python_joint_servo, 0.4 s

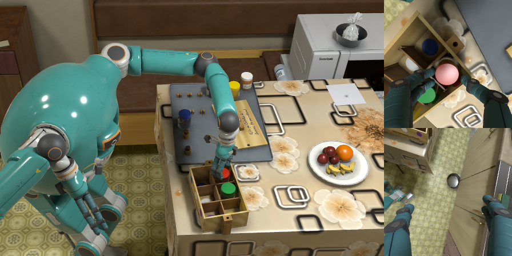R joints -18 89 92 137 113 -106 94, 286 -377 1083, 39 -1 -92, 62 -73 28, 126, tips 0 -75 146, 12 74 147, -12 74 147. L joints 101 48 -71 90 -94 90 140, 537 101 846, 0 2 -100, 25 97 2, 48, tips 0 33 145, 12 -32 147, -12 -33 147. Torso joints 405. Base. Camera 770 -1122 2241, -20 69 -70, 95 31 3
right.servo_j([-0.320, 1.551, 1.609, 2.395, 1.977, -1.851, 1.645])
right.gripper.move(0.126)
right.move_thumb(0.000, -0.075, 0.146)
right.move_index(0.012, 0.074, 0.147)
right.move_middle(-0.012, 0.074, 0.147)
left.servo_j([1.765, 0.840, -1.235, 1.575, -1.633, 1.569, 2.435])
left.gripper.move(0.048)
left.move_thumb(0.000, 0.033, 0.145)
left.move_index(0.012, -0.032, 0.147)
left.move_middle(-0.012, -0.033, 0.147)
torso.move(0.405)
base.move(0.000, 0.000, 0.000)

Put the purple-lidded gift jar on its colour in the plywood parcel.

right.servo_j([-0.318, 1.552, 1.613, 2.394, 1.980, -1.855, 1.646])
left.servo_j([1.806, 0.867, -1.243, 1.594, -1.592, 1.582, 2.430])
left.gripper.move(0.052)
left.move_thumb(0.000, 0.036, 0.145)
left.move_index(0.012, -0.035, 0.147)
left.move_middle(-0.012, -0.035, 0.147)
